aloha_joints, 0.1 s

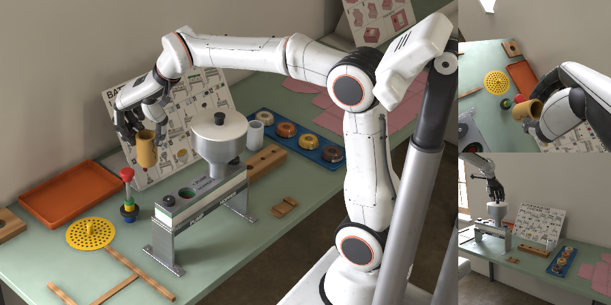R joints -4 6 99 -9 51 -36, 644 56 286, -5 -17 -98, 93 36 -11, 43, tips 22 37 176, 30 100 178, 6 102 178, -18 96 173, -39 99 155. Torso joints 494. Base. Camera -334 1040 1276, 48 -65 -60, -79 -61 3
[-0.065, 0.106, 1.732, -0.164, 0.883, -0.625, 0.31, 0.022, 0.037, 0.176, 0.030, 0.100, 0.178, 0.006, 0.102, 0.178, -0.018, 0.096, 0.173, -0.039, 0.099, 0.155, 0.494, 0.000, 0.000, 0.000]

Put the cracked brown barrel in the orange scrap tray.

[-0.045, 0.249, 1.573, -0.154, 0.886, -0.654, 0.21, 0.023, 0.062, 0.169, 0.029, 0.084, 0.174, 0.007, 0.091, 0.175, -0.018, 0.096, 0.173, -0.039, 0.099, 0.155, 0.494, 0.000, 0.000, 0.000]
